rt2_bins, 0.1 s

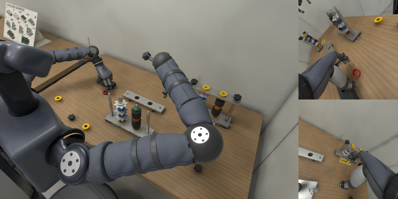R 545 -207 301, 0 1 -100, 99 -10 -1, 73, tips 15 3 124, 24 91 125, 7 90 125, -10 40 66, -21 39 59. L 540 281 62, 0 0 -100, 11 99 0, 68, tips 15 -5 124, 24 -88 126, 6 -88 125, -10 -40 66, -22 -39 60. Camera -29 -520 849, 58 44 -69, 64 -77 4

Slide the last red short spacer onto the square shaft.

0 128 128 128 128 128 128 62 128 128 128 128 128 128 128 128 128 128 128 128 128 128 128 128 128 121 128 128 128 128 128 124 128 128 132 128 128 132 128 128 128 128 128 128 128
